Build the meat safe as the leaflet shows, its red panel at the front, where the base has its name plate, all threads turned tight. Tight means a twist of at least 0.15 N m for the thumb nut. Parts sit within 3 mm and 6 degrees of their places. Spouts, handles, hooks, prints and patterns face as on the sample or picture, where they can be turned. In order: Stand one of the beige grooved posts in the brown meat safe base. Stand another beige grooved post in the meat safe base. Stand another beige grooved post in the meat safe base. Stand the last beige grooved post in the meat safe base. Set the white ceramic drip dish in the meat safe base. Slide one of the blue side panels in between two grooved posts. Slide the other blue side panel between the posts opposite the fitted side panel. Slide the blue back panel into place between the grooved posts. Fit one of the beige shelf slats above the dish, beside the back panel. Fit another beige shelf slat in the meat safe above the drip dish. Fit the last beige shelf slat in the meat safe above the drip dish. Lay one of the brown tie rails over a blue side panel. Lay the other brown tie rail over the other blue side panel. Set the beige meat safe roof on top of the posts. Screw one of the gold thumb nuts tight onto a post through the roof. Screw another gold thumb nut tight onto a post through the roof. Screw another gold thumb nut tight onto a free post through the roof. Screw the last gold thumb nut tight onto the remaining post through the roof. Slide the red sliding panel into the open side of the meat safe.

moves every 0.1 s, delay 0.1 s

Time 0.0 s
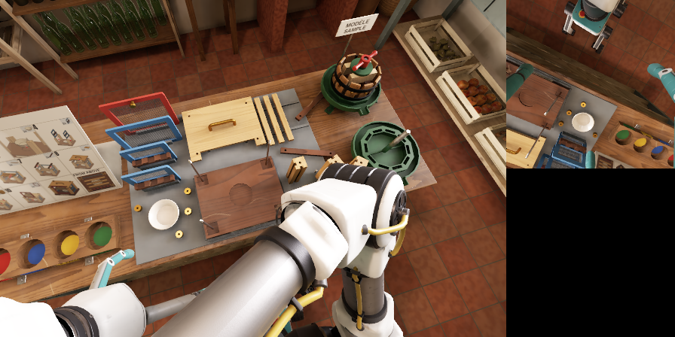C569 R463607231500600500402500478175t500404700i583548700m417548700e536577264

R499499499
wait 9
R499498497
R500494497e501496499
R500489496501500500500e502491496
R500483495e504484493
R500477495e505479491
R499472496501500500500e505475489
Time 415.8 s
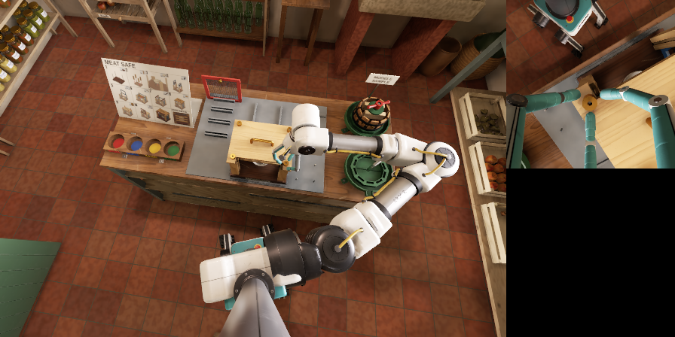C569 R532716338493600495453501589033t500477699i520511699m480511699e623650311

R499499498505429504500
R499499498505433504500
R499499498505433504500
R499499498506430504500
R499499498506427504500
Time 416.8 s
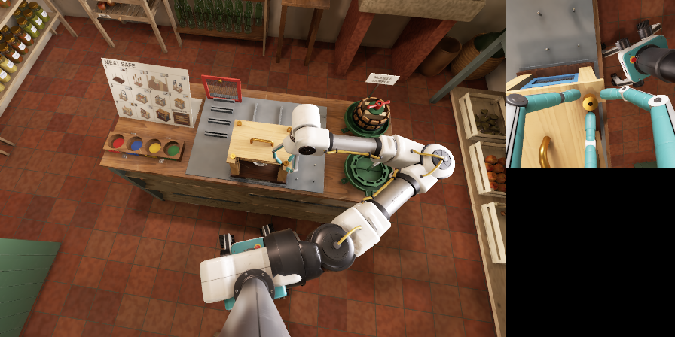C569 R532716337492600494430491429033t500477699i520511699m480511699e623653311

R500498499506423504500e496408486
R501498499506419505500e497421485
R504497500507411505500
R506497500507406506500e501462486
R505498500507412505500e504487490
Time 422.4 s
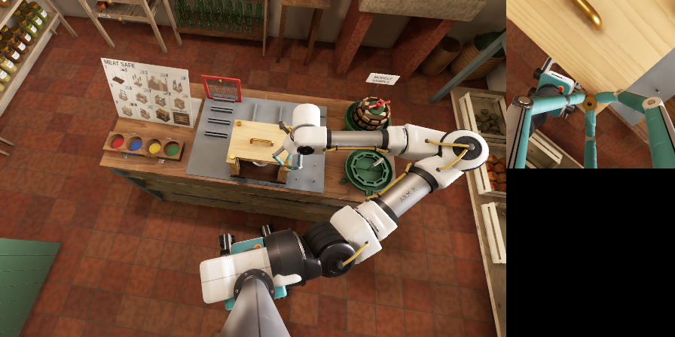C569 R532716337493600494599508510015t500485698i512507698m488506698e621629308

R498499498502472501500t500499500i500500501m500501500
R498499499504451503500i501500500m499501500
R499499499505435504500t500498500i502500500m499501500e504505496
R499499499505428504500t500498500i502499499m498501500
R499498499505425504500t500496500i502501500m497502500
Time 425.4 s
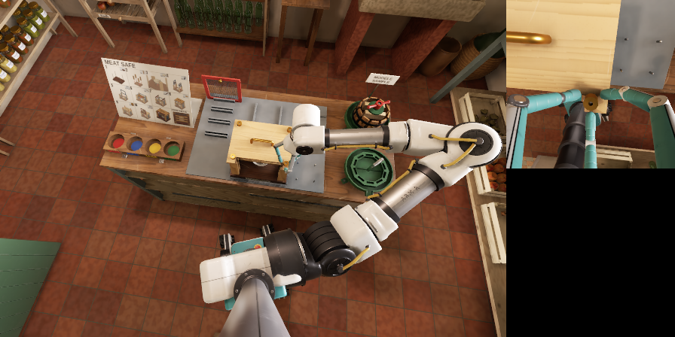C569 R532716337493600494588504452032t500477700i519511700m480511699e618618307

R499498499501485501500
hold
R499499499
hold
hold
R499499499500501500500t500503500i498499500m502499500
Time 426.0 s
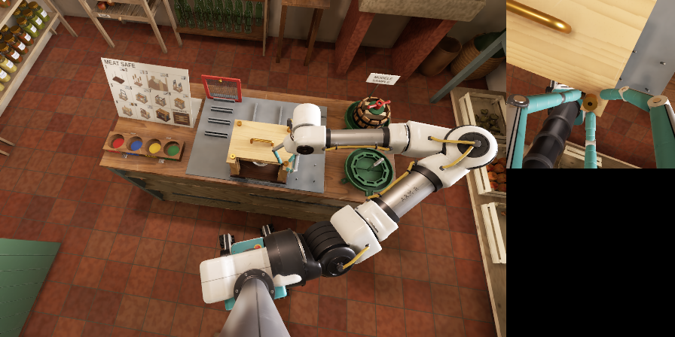C569 R533716337493600494596505471032t500477700i519511700m480511699e620622307

Rt500505500i495497500m504498500e505508498
R499499499500502500500t500505500m504498500
R500499499500504499500t500505500i495497500m504498500e507511498
R500499499500511499500t500502499i498499499e505513499
R499499498499520498500t500507498i491495497m509495497e506516500
R499499498497538498500t500512496i485492494m514492495
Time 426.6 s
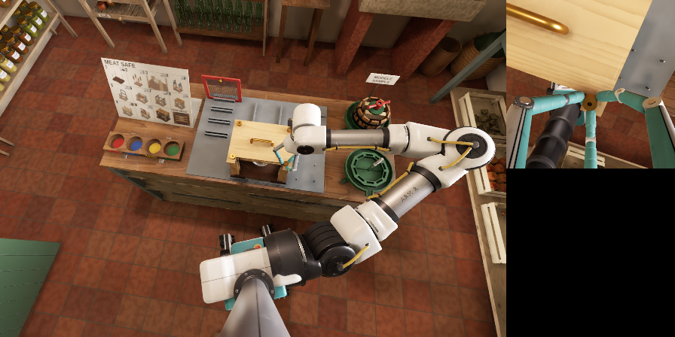C569 R533716337493600494595505468021t500483700i514508700m485509699e621625307

R499499498496554497500t500510497i488493496m510494496
R499498498495566496500t500510496i486493494m511492495
R499498498495572496500i486494495
R498498498495574495500t500510497
R498498498495575495500
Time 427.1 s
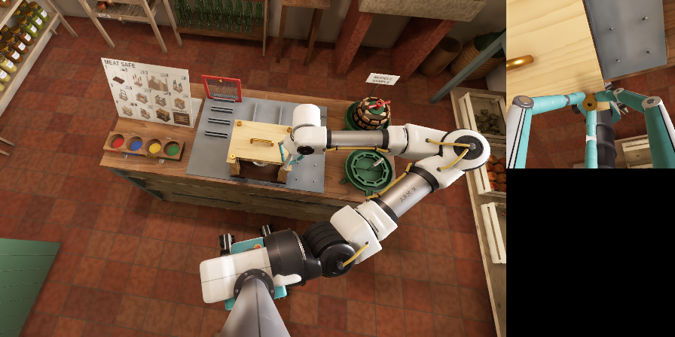C569 R533716337493600494551499414016t500485698i513506699m488508699e621628308

R498498498494575495500
R498498499494575496500
R499498499495575496500
R498499499495575496500i485495494m510491495
R498499499495575495500
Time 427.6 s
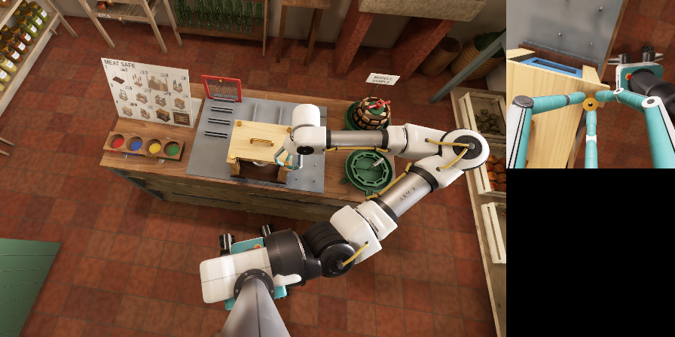C569 R532716337493600494454491412016t500485698i513506699m488508699e621628308

R498498499494575496500
R498498499494575496500
R499498499494576496500
R499499499494576496500t500511497i483493494m512490495e501500497
R499499499494575496500t500509497i485494494m511491495
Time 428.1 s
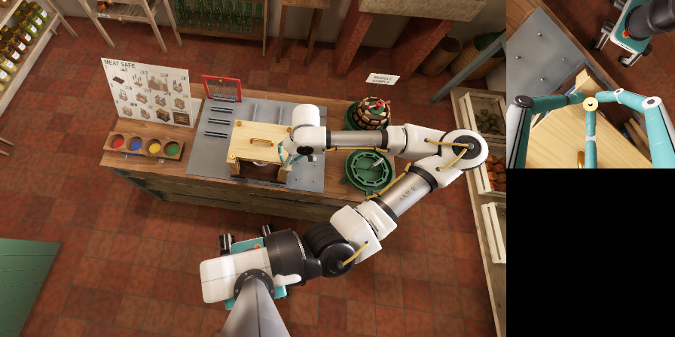C569 R532716337493600494400492494016t500485699i513507699m488507698e621628308

R499499499495575496500
R499499500495575496500e503508498
R500499499494575496500
R500499499494575496500
R500499499494575496500e503501496
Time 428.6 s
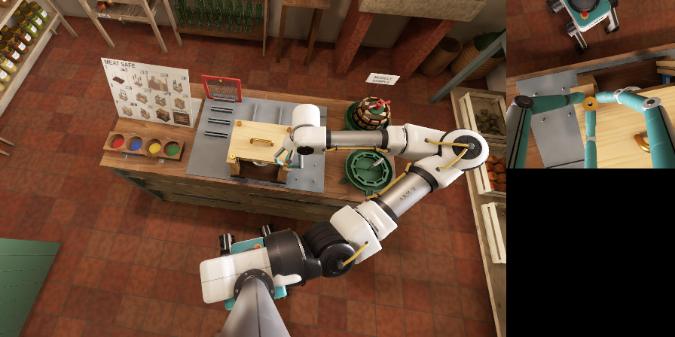C569 R532716337493600494443500582016t500485699i512507699m488507698e621629308

R500498499494576495500
R500498499494576495500
R500499498495575495500
R500499498495575496500e505508496
R500499498495575496500t500510497i486493495m510492496
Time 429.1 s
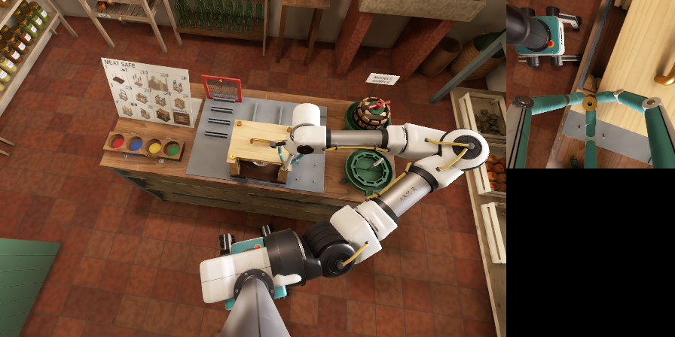C569 R533716337493600494540508591016t500485699i512507699m488507698e621628308

R500499498495575496500t500512496i484492493m512491495
R500498498495572496500t500510497i486493495m510492496e501500497
R499498498496553497500i486494495
hold
hold
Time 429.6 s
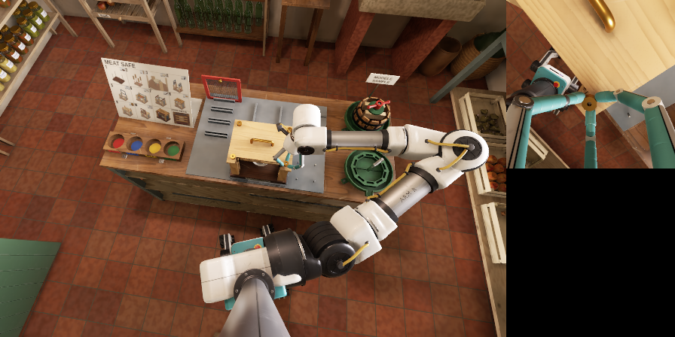C569 R533716337493600494598508518016t500485699i512506699m488507698e622629308

hold
hold
hold
R499499498500498500500t500508498i490496497m508494497
R499499498501492500500t500503499i496499499m503498499
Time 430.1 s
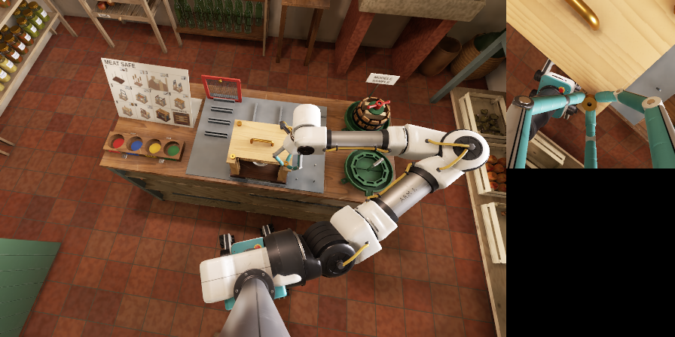C569 R533716337493600494599508507016t500485699i512506699m488507698e621628308

R499499498502473501500t500499500i501500500m499500500e502502498
R499499498504451503500t500499500i501500500m499501500
R499499499505434504500t500498500i502500500m499501500e503504497
R499499499505426504500t500498500i502501500m498502500
R499498500506422504500t500496500i505503500m496502500
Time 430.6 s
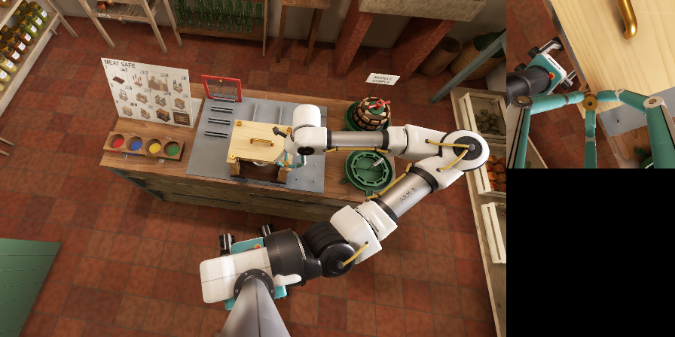C569 R533716337493600494582509556021t500482699i515508699m486508699e622629308

R498498500506421504500t500496500m496502500e503507499
R499499499506421505500m497502500
R499499499505421505500m498502501e503505498
R498499499505421504500
R498499499506421504500
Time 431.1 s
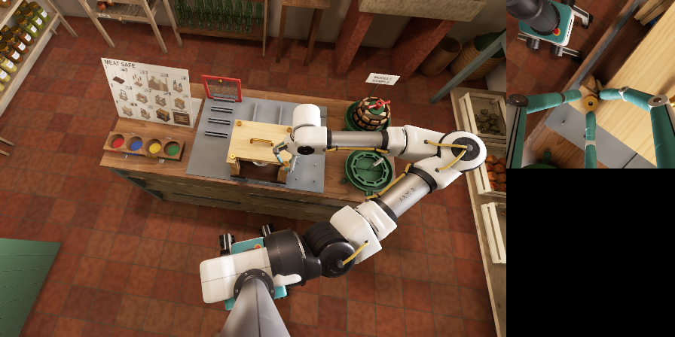C569 R532716337492600494490505599032t500478699i519511699m481511699e622631308

R498499499506421505500e503506498
R499499498506421505500
R499499498506421505500
R499499498506421504500e503505498
R499499498506421504500
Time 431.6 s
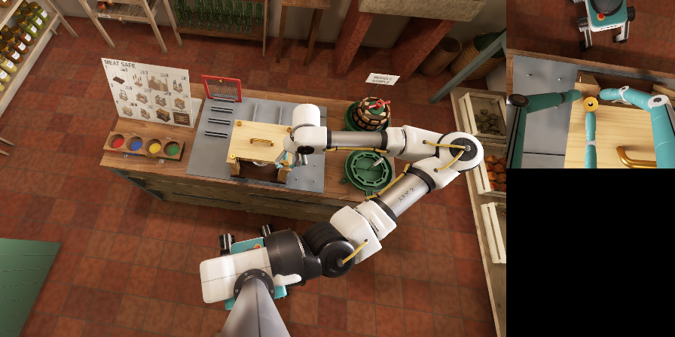C569 R532717337492600494408495539032t500478699i519511699m481512700e622632309

R499499498506420504500
R499499498506420504500e502503498
R499498499506421505500e502498496
R499498499506421505500e500493496
R499498499506421505500e500489495
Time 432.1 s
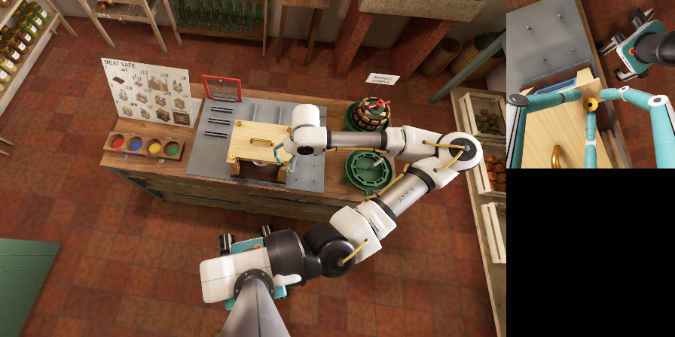C569 R532716337493600494423491437032t500478699i519511699m481512700e622633309

R500499498506421504500e499482494
R500499498506421504500e497478494
R500499498506421504500e497478494
R499499499506421505500e499484494
R500499499506421505500
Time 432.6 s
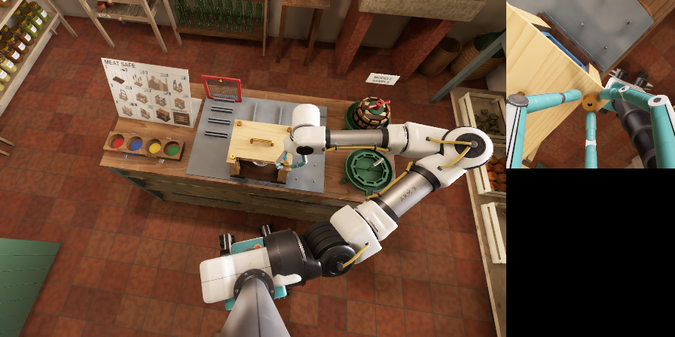C569 R533716337493600494519495402032t500478699i519511699m481512700e620625308

R500499499506424505500e506513497
R500499499504444503500
hold
R499499499501486501500
hold
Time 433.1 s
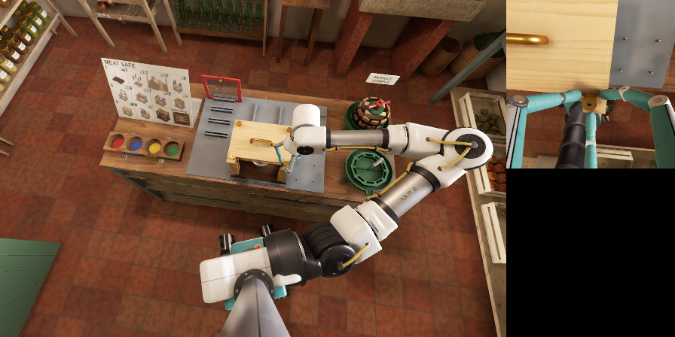C569 R533716337493600494583503445032t500478699i519511699m481512700e621625308

hold
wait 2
Rt500502500i498499500m502498500
Rt500504500i496498500m504497500
Rm504497500
Rt500504500i497498500m504498500
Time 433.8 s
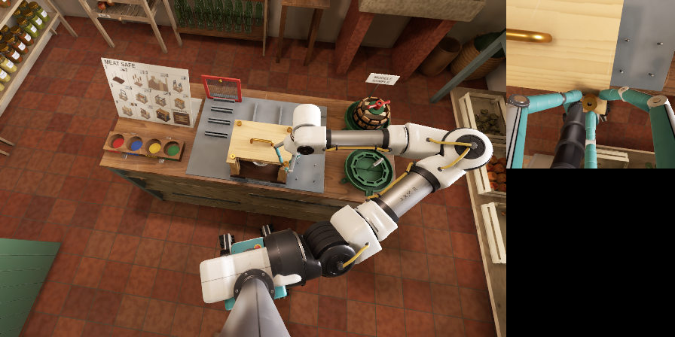C569 R533716337493600494585503447027t500480699i517510699m482510700e621626308

Rt500504500i497498500m504498500
Ri497498500
Rt500503499i496498499m504498498
Rt500512496i484491494m516491493
Rt500522491i473484487m528484486
R499498499t500526489i469482484m532482484
R499498499500501500500m531482484
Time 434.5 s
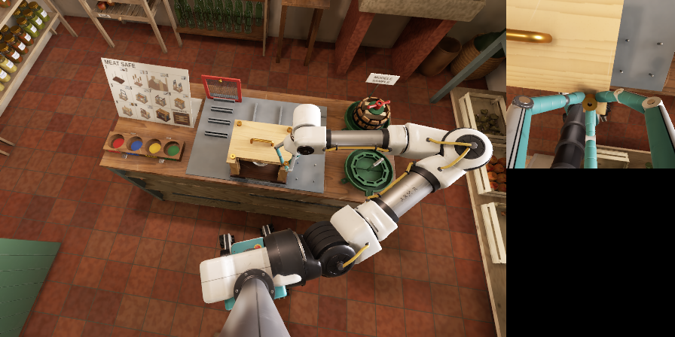C569 R533716337492600494585503447016t500485699i512507699m488507699e621626307

R499498498500508499500t500524490
R499498498499518499500i470484485m531481484e504509498
R499497498498536497500e506514499
R499498498496554497500t500516495i477491491m521485490
R499498498495566496500t500515495i477493491m519484491
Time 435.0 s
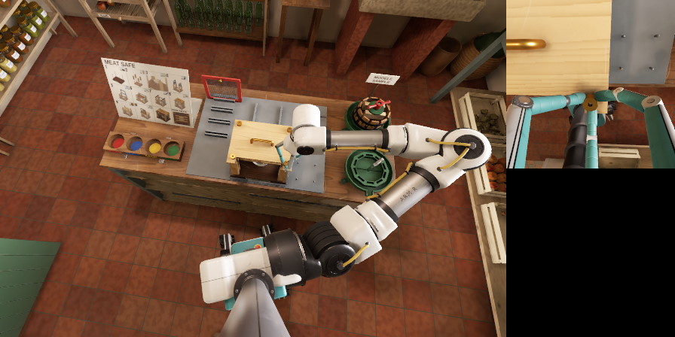C569 R533716337493600494575501434015t500486698i513504698m490508698e621627308

R499498498495573496500e502501497
R499498498495575495500
R498498498494576495500m520484490
R498498498494576495500e503505499
R498498499494576496500t500517494i476491490m522484489
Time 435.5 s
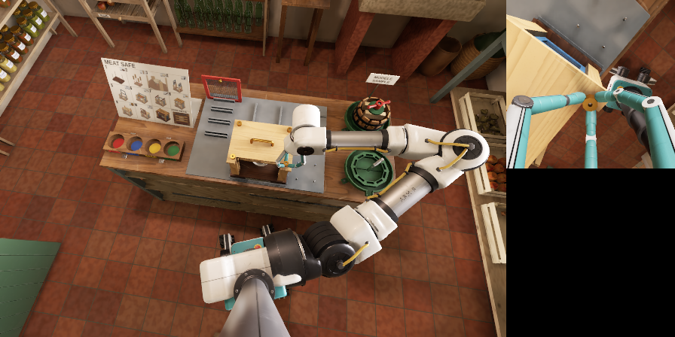C569 R533716337493600494489494401015t500485698i512506698m488507699e621628308

R498498499494576495500t500520493i472489488m526482487
R498498499494576495500t500522491i469487485m529480484e502499498
R498498499494576495500t500523491i467486484m530479483
R498498499494576495500e501495497
R498498499494576496500m530478483e504503496
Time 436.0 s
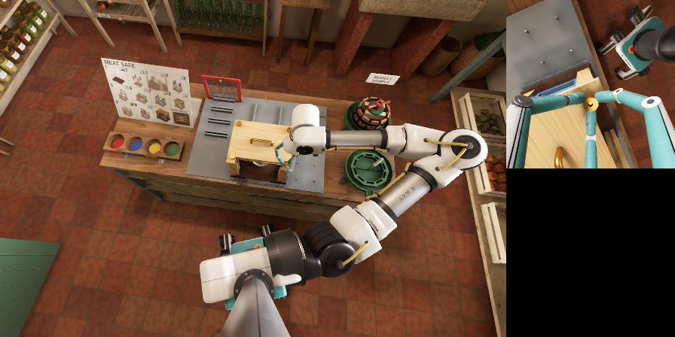C569 R532717337493600494409491459015t500486698i512506699m489507699e621628308

R498498499495575496500
R499498499495566496500
R499498499496555497500
R499498499496546497500i467487484m529478484
R499498499497542498500
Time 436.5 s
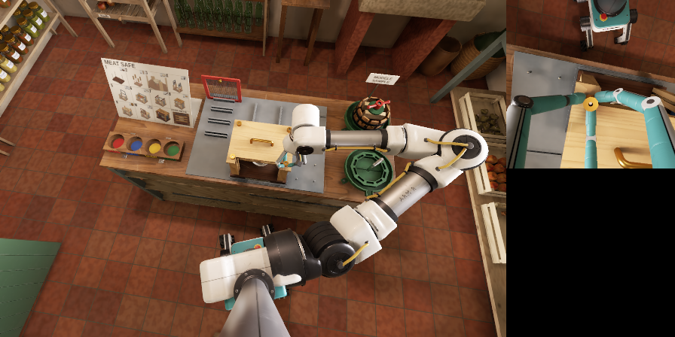C569 R532717337493600494413497550015t500486698i512506699m489507698e621628308

R499498499497540498500
R499498499497540498500i466488483
R499498499497539498500
R499498499497539498500e502499496
R499498499497539498500
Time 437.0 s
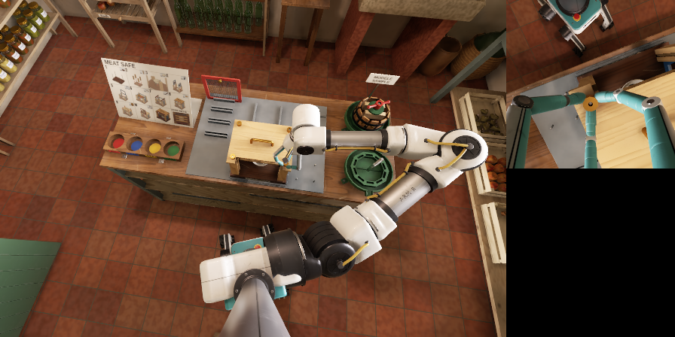C569 R532717337492600494453502588015t500486698i512506699m489507698e621629308

R499498499497540498500
R499498499497540498500
R499498499497540498500e505509497
R499498499497540498500t500522492i465490483m527476484
R499498499497540498500
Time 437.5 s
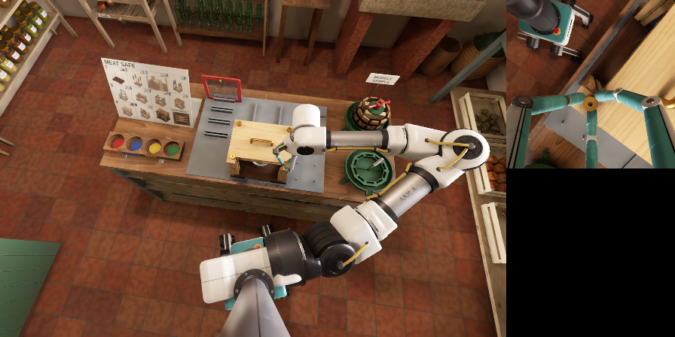C569 R532717337492600494505506600014t500486698i513504698m490509698e621628308

R499498499497540498500i463492483m525474485
R499498499497538498500
R499498499497532498500i462495483m524472485
R500498499498524499500
R500498499499518499500i461497483m522470485
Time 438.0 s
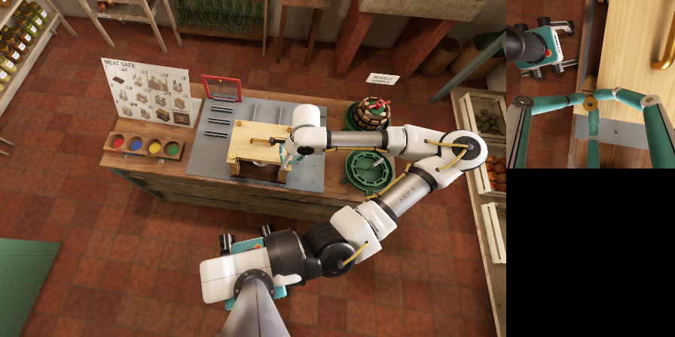C569 R532717337492600494553509584015t500486698i514502698m492510698e621629308

R500498499499515499500m522469484
R499498498499514499500i468487484m520470485
R498499499501496500500i483483490m519470486
Rt500526490i490480492m526481486
Rt500525490i498487498m528500490
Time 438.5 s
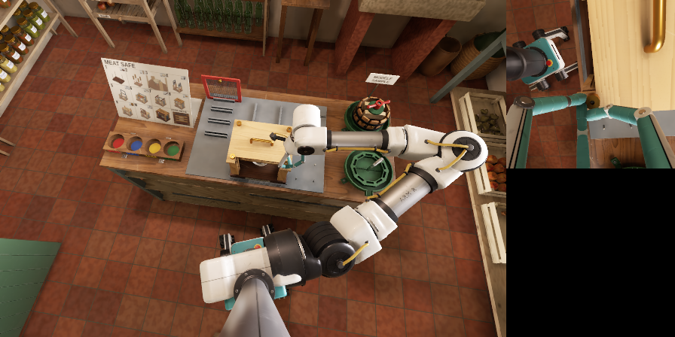C569 R532716337492600494568510572015t500488697i484503687m494487693e621630309

Ri498488498
R501499503t500524490i497488497
R500500500500501500500t500520492i501490499m525503492
Rt500520493
hold
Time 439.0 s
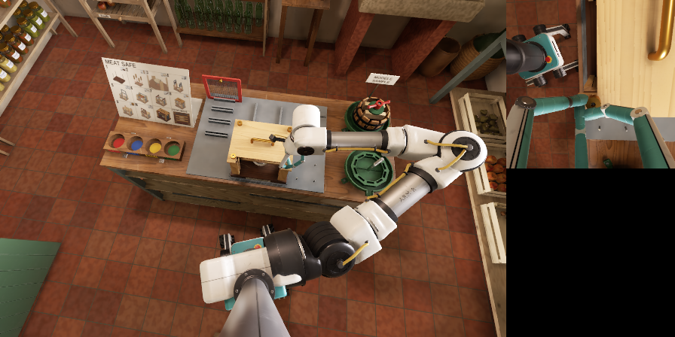C569 R533716337493600494563509577015t500490697i483501688m493486694e622630309

Rt500521492i500489499m526502491
Rt500521492i497493499m523496491
Rt500516494i503496501m518498493
Rt500502499i518505507m502507500
Rt500488501i532513510m486517504
Rt500484502i536516511m481519505
Ri541517512
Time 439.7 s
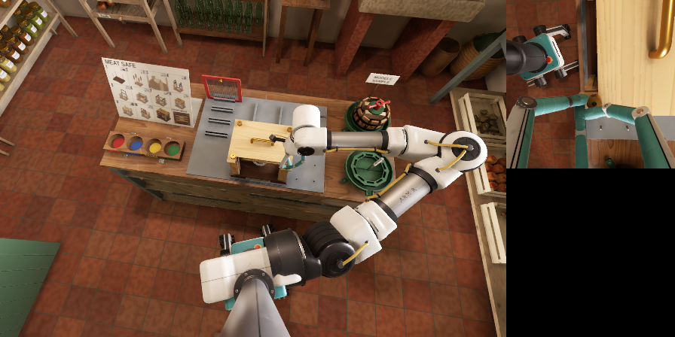C569 R533716337493600494564509576014t500488698i487502688m489489695e622630309

Rt500495501i544517513m497513502
Ri548518513
Ri552519513
Ri556520513m501501500
Ri555520511m501500500
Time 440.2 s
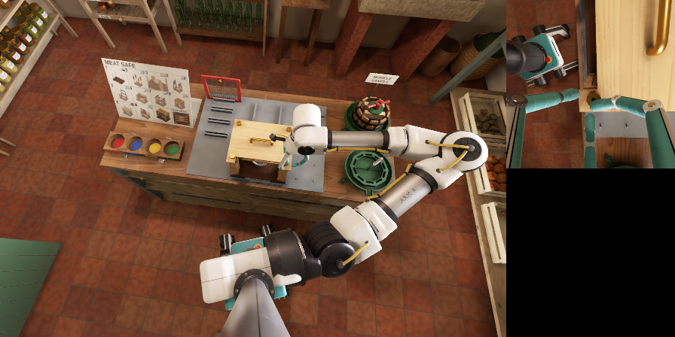C569 R533715337493600495564509576025t500475700i503506691m478512700e621630309

Ri552519510
Ri549518509
Ri510504502
Ri483494500
Ri476491499
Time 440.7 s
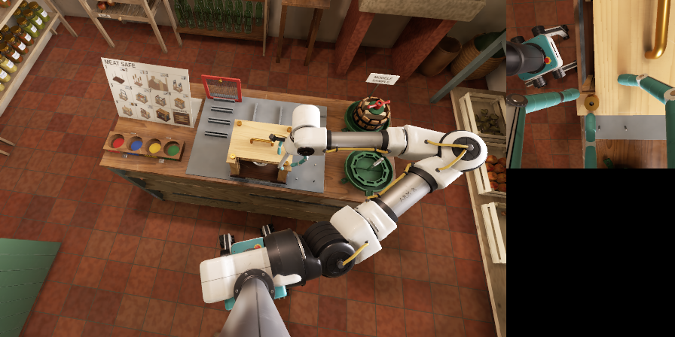C569 R532716337493600495564508576057t500475700i550522702m479512700e622630308

Ri473490498
Ri478494497
R501500498t500502500i494501499m501499500
R502497501499501500500i498500500
R503496503499503500500t500501500
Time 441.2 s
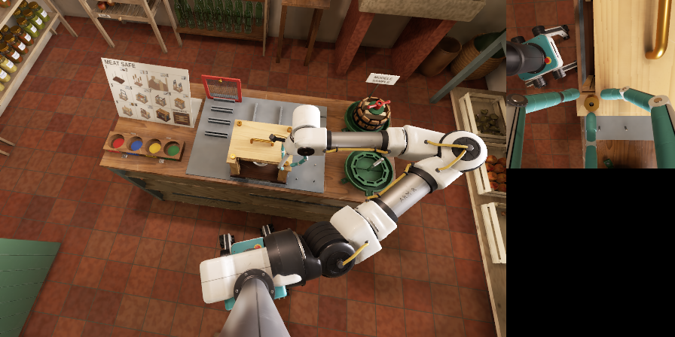C569 R532716337493600495564509576034t500476700i520512699m480512699e622630308

R502496502500505500500i498498500
R501497501500506500500
hold
R499498499
hold
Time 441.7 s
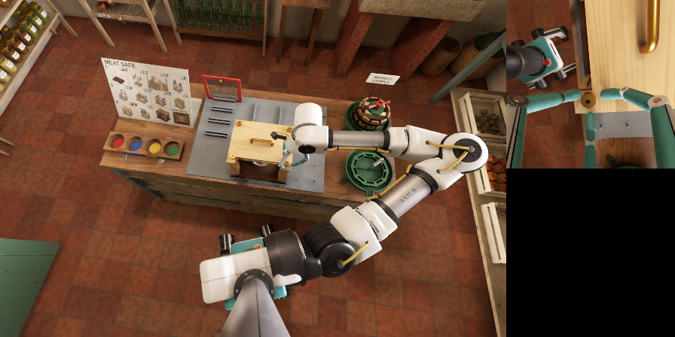C569 R533716338492600494568509573033t500477700i520511700m480511700e623630307

hold
hold
R498501498500501500500
R497502497500502500500
R496502497
R497501497
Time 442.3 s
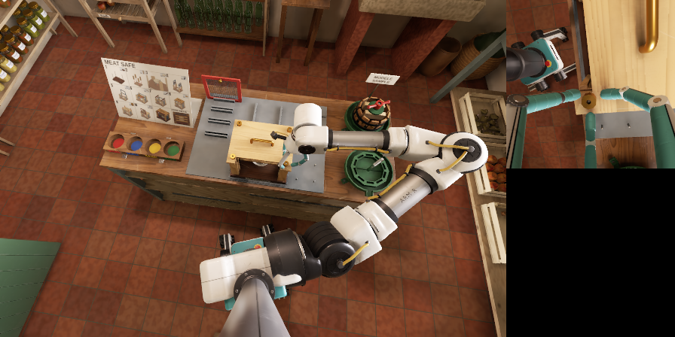C569 R533716338492600494569510571033t500477700i520511700m480511700e622630307

hold
hold
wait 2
Rt500505500i495497500m504497500
hold
Rt500505500i495497500m504498500
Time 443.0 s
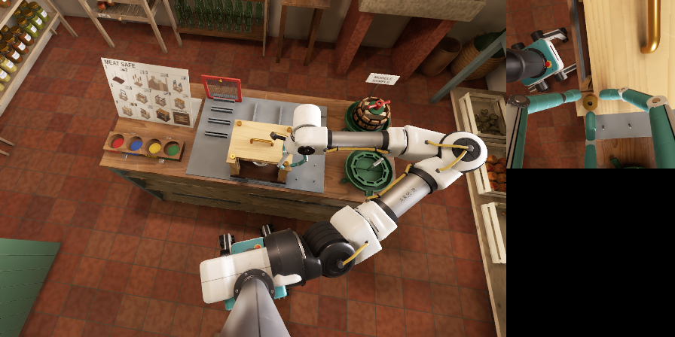C569 R533716337492600494570510571028t500480700i517510700m482510699e622630308

R499499499t500505500i496498500m504498500
Rt500505500i497498500m504498500
Rt500504499i495497498m504498499
Rt500510496i487492494m511494495
Rt500515494i480489491m517490492
R499499499500503499500i482489492m516491493
R499498499499508499500t500516494i479488491m519490492
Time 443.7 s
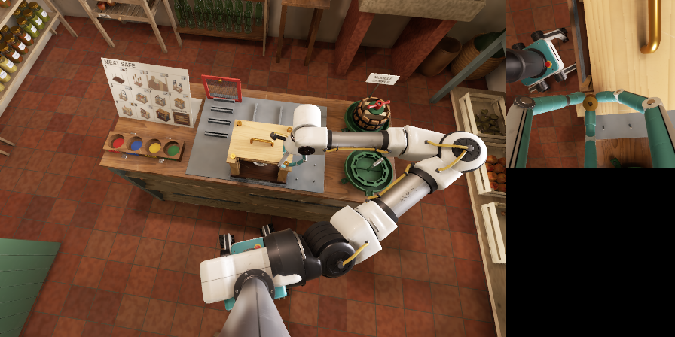C569 R533717337492600494570510571016t500485699i512507699m488507698e622630308

R499498499499512499500t500517494i477487490m520489492
R500498500499515499500t500518493i476486489m521488491
R500498500499515499500t500519492i473486488m522487490
R499498500499514499500t500522491i470485486m524485488
R499498500499512499500t500523491i468485485m524484488
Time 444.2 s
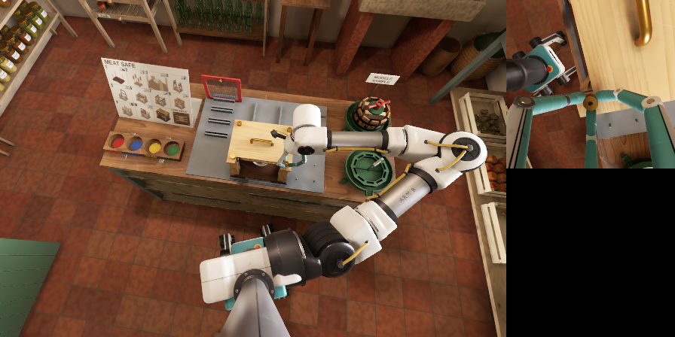C569 R533717337492600494578510562015t500486699i513506699m489507698e622630308

R499498500500511499500i468486485m524483488
R500498499500509500500
R500498499i468488486m524482488
hold
Ri468489486m524481487
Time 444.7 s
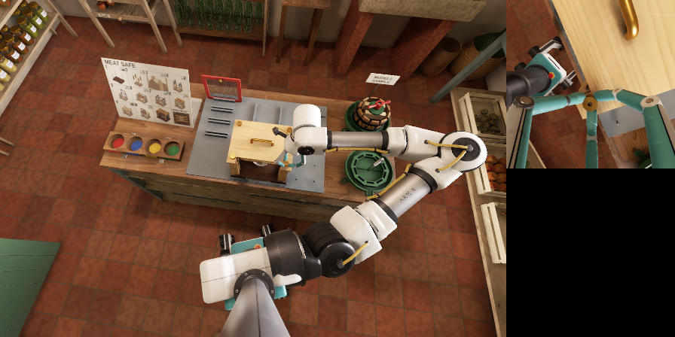C569 R533717337492600494587510548015t500486698i513504699m489508698e622631308

hold
Ri468490486m523480487
hold
R500498499500501499500
R500498499500503499500i467491486m523479487e501498498
R500498499499504499500e501498498
R500498499499505500500
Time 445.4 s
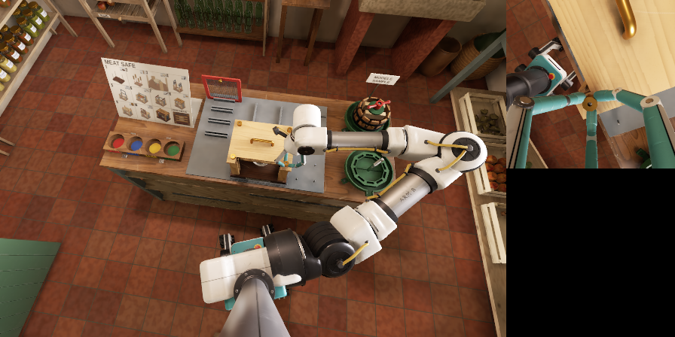C569 R533717337492600494588509546015t500486698i513504699m489508698e622630308

R500498499499505500500i467493486m523478487
R500498498500506500500
hold
Ri466494486m522477487
hold
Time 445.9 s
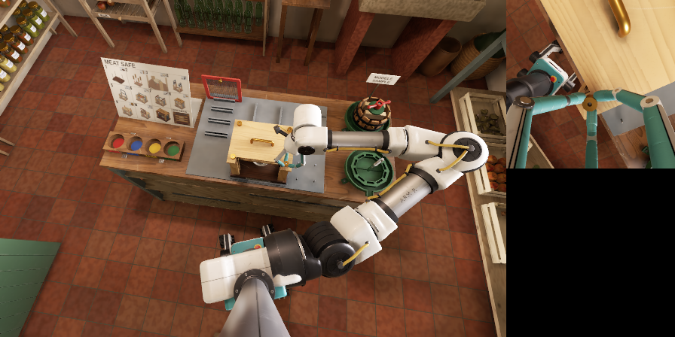C569 R533716337492600494591510541014t500486698i513504699m489508698e622630307

hold
R500498499500502499500i465495486m521475487
R500498499500503499500
hold
R500498498t501523491i465496486
hold
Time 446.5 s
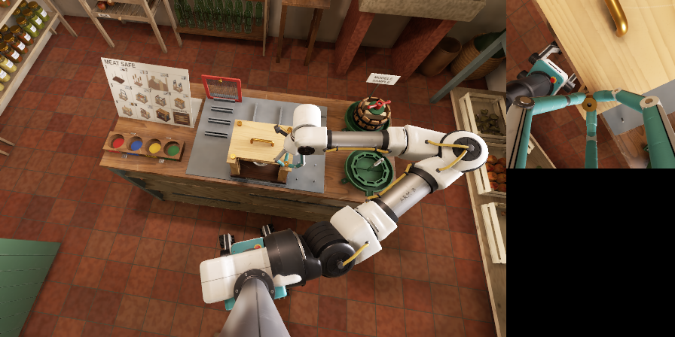C569 R533716337492600495592509538014t500486698i512504699m489508698e622629308

Rt501523491i465497486m521474486
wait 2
Rt500512496i483496494m512487494
Rt500499500i500499500m501500500
Ri501501500m499500500
Rt500499500m498500500
Rt500499500i500502500m498500500
Rt500498500i501502500m497501500
Rt500494500i505506500m495502500
Ri505507500m495502500
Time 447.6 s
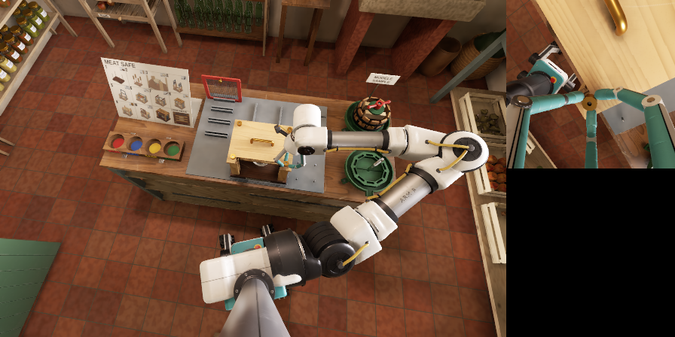C569 R533716337493600495592509538021t500482699i516505699m486509699e622629308

Rt500497500
Ri501502500
R499496499t500500501m499500501
R499489499
R499477499
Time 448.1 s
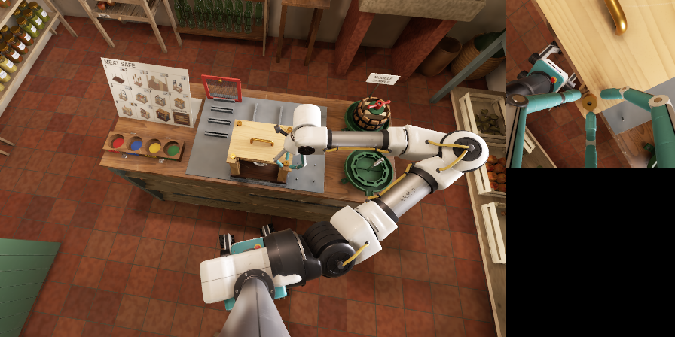C569 R533716337493600495592509538033t500477699i520511699m481511699e622629308

R498464498
R498459499e502486491
R499462499
R499473499
R499484498499500500500
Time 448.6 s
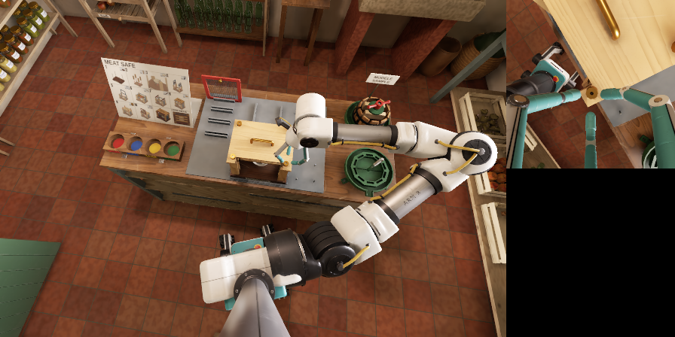C569 R533704337492600495592509538033t500477700i520511699m480511700e622625306

hold
hold
hold
hold
B500501501
B503506509
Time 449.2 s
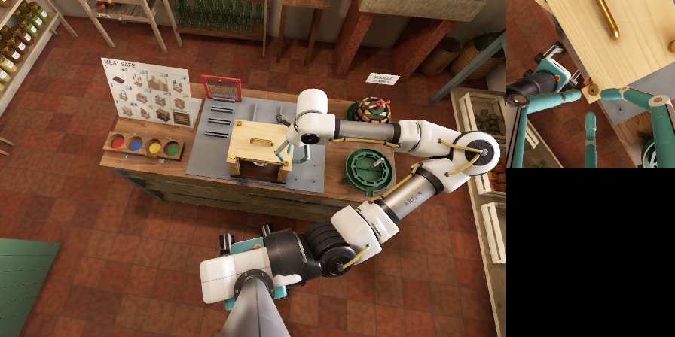C569 R533701337492600494592509538033t500477700i520511699m480511700e622624305

B509514525
B516524541
B520533554
B523538563
B524539566
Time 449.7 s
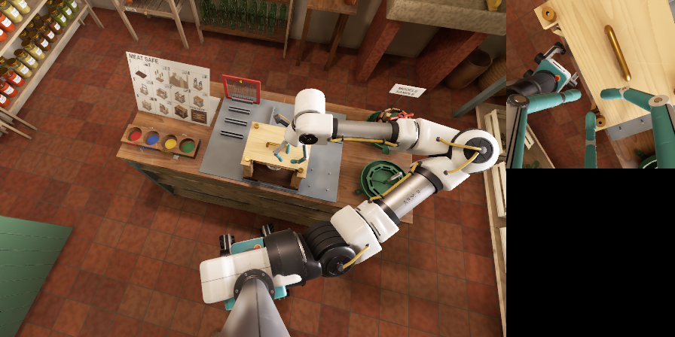C569 R529701337492599494592510538033t500477700i520511699m480511700e616622306

B523537563
B520532555
B515523543
B509513527
hold
